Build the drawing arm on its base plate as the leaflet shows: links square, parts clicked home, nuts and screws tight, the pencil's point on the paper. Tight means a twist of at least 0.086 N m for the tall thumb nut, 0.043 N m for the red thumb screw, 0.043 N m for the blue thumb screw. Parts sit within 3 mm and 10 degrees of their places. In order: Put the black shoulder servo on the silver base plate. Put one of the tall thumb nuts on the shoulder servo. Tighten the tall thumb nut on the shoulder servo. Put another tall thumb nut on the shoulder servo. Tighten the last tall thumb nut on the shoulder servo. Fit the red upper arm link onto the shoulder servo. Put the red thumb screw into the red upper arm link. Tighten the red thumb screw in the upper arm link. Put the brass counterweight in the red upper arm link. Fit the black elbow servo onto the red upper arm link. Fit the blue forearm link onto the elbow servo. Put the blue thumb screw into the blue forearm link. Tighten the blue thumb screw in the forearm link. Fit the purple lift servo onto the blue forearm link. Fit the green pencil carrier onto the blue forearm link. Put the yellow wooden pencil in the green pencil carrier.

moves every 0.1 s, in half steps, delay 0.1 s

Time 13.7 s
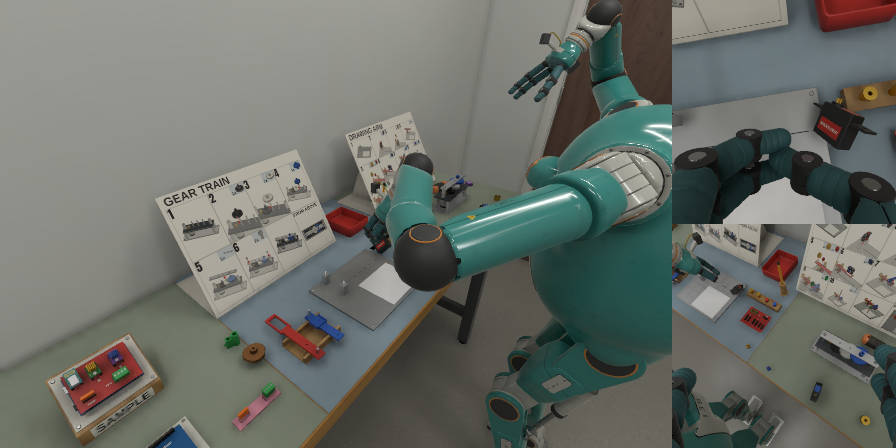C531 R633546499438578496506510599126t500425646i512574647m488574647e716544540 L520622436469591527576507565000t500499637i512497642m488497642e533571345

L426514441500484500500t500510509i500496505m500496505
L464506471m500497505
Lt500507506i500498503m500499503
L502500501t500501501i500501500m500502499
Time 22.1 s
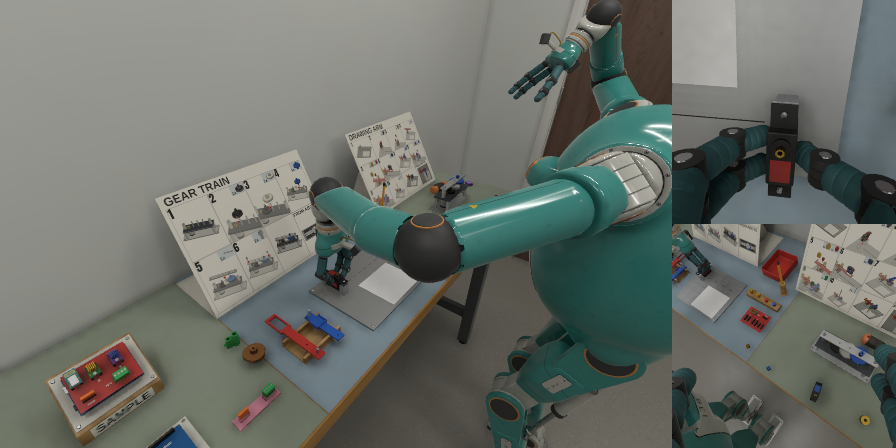C531 R633546499438578496506509599126t500425646i512574647m488574647e716544540 L497635417504600507436508424014t500514645i512484646m488484646e532568348

L500510500
L500508500
L500508500
L500500500
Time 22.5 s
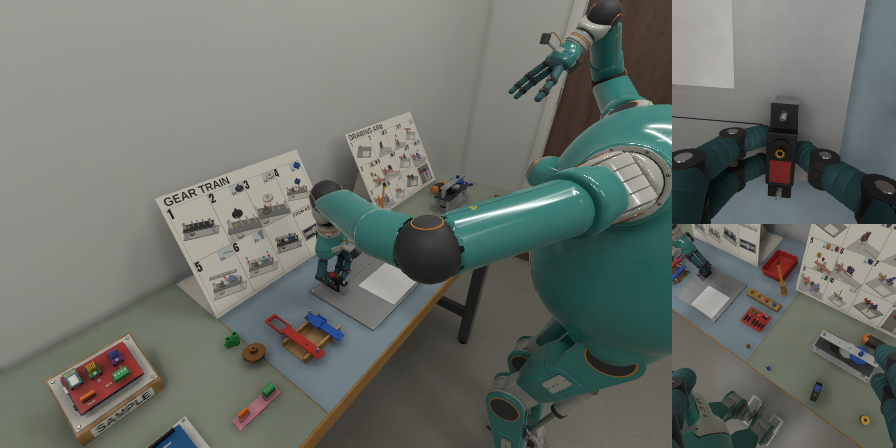C531 R633546499438578496506509599126t500425646i512574647m488574647e716544540 L497636417504600508436508424014t500514645i512484646m488484646e532568348

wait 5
Lt500476488i500520491m500520492
Lt500490496i500509497m500508497
Lt500501500i500499500m500499500
Lt500502500i500498500m500498500
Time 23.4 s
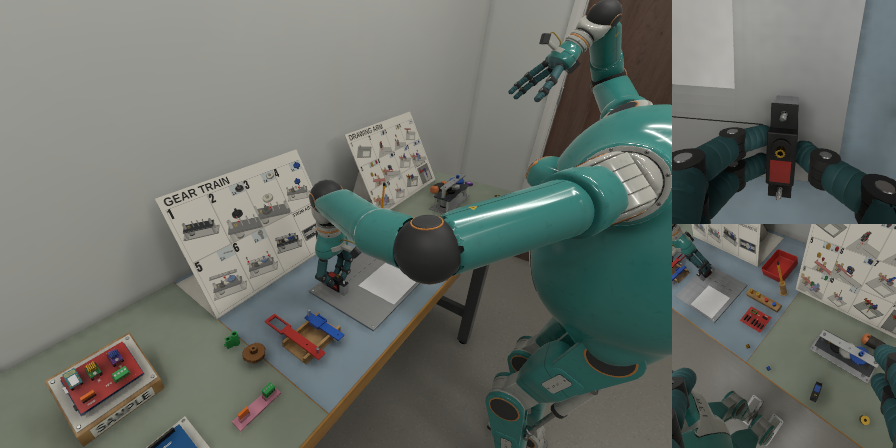C531 R633546499438578496506509599126t500425646i512574647m488574647e716544540 L497636417504600508436508424016t500516645i512483646m488483646e532568348

Lt500503500i500497500m500497500
Lt500503500i500497500m500497500
Lt500508500i500494500m500493500
Lm500496500
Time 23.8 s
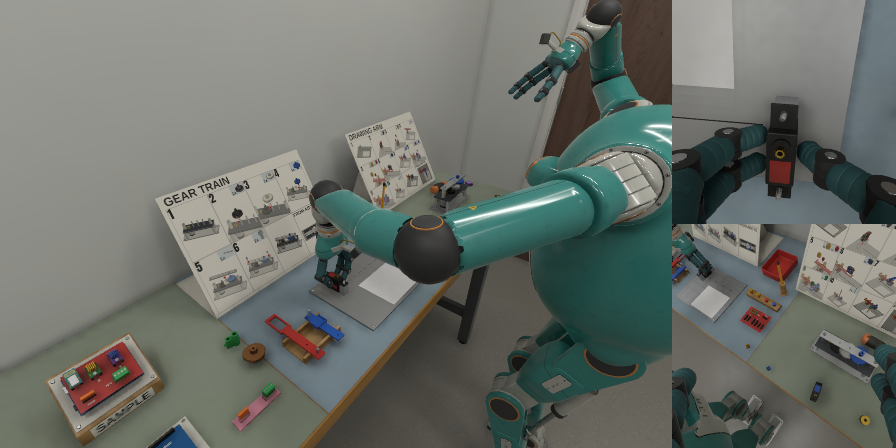C531 R633546499438578496506509599126t500425646i512574647m488574647e716544540 L497636417504600508436508424024t500520645i512479647m488479646e532568348

Lm500497500
hold
hold
hold
L500476500
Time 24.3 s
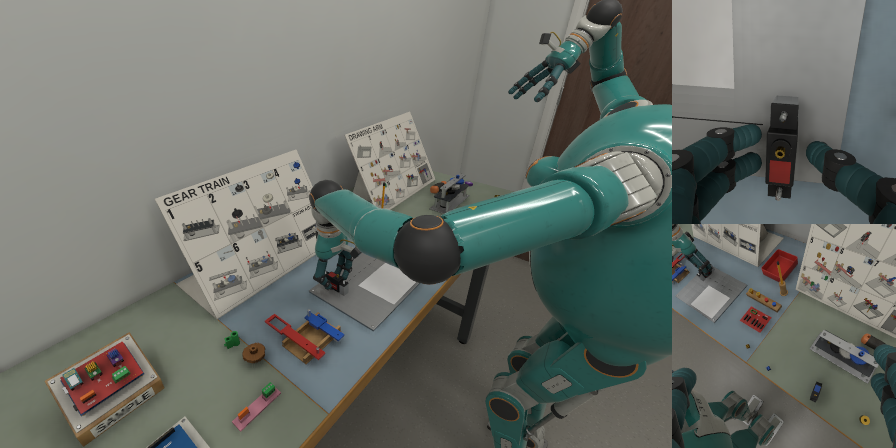C531 R633546499438578496506509599126t500425646i512574647m488574647e716544540 L497636417504600508436508424032t500525645i512475647m488476646e532568348

L500452500
L499446502
L500458500
L500474500
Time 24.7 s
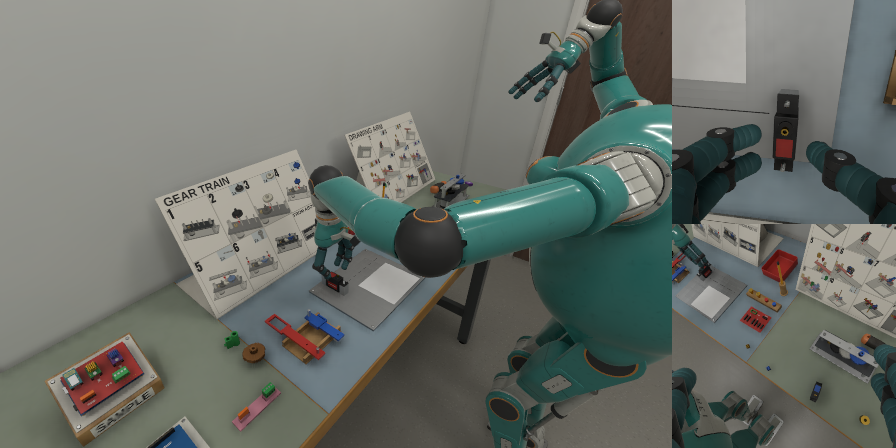C531 R633546499438578496506509599126t500425646i512574647m488574647e716544540 L497627417504600508436508424033t500525645i512475647m488476646e532565347

hold
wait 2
Lt500503501i500498501m500497501
Lt500515505i500486504m500485504
Lt500531505i500473504m500468504
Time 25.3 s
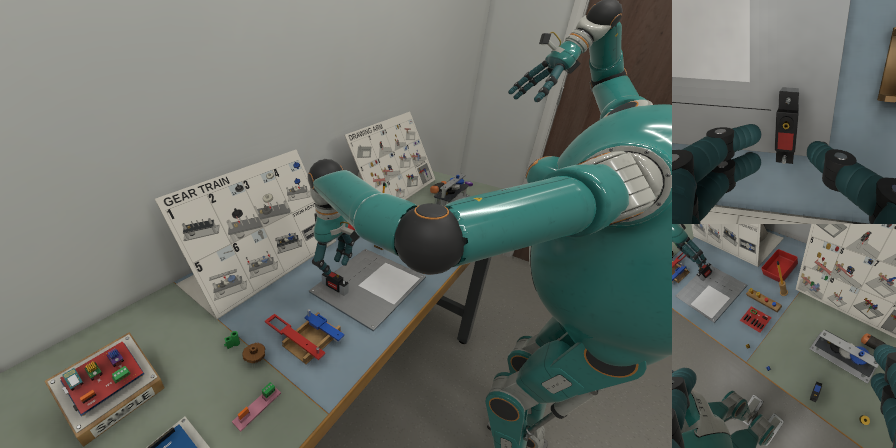C531 R633546499438578496506509599126t500425646i512574647m488574647e716544540 L497625417504600508436508424040t500529647i512472648m488472648e532564347

Lt500543500i500459500m500462501
Li500463497m500465497
Lt500519496i500476496m500478496
Lt500509497i500489497
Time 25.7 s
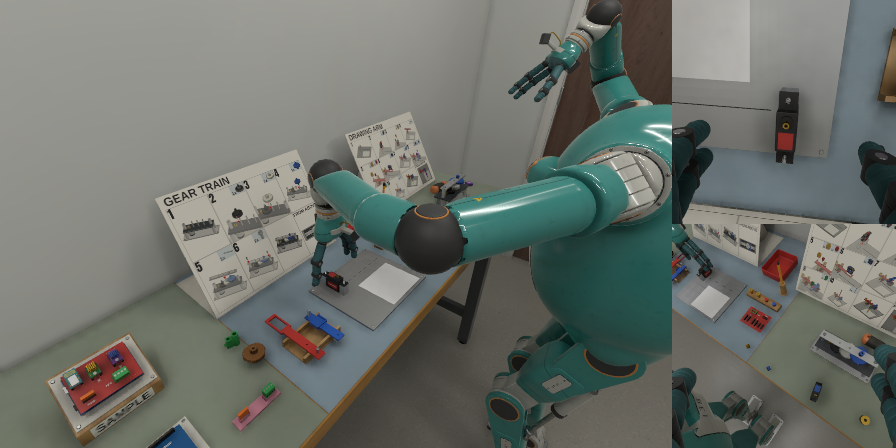C531 R633546499438578496506509599126t500425646i512574647m488574647e716544540 L497625417504600508436508424119t500569648i512432649m488433649e532564347

hold
Lm500498499
L505498507503506503500t500493499i500508499m500507499
L514494517508516509500t500489500i500512500m500511500
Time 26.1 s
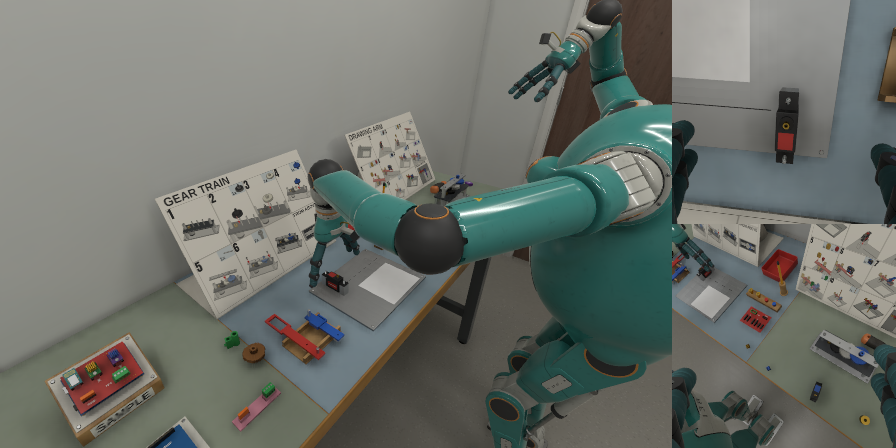C531 R633546499438578496506509599126t500425646i512574647m488574647e716544540 L498625417504600508435509425126t500573646i512428647m488428647e532564347

L520492526511524515500t500489499m500511499
L525492529511528515500t500491499i500510499m500510499
L525492529511530515500t500493500i500510500m500511500
L523490531511530515500t500494500i500511500m500512500
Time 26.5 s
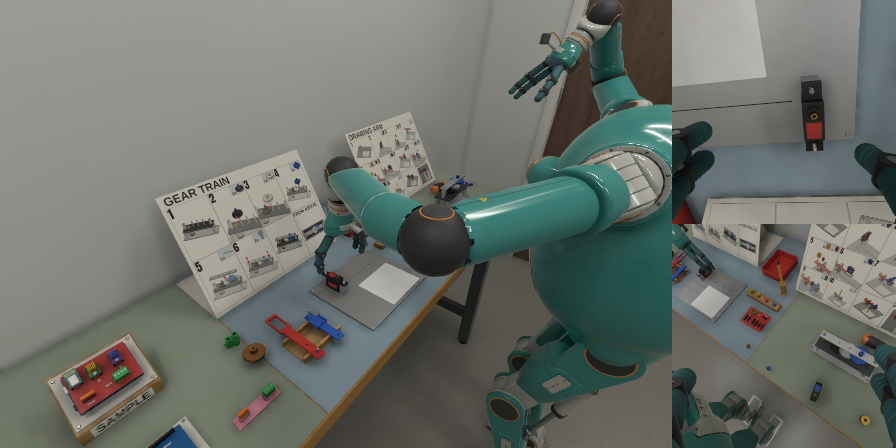C531 R633546499438578496506509599126t500425646i512574647m488574647e716544540 L502623423496599515422506438102t500560645i512441647m488441646e532563345

L523490531511530515500t500494500i500511500m500512500
L525492532508530515500t500494500i500511498m500512497
L526492534505532512500t500493500i500511494m500512492
L527492536502534510500t500492500i500512488m500513486
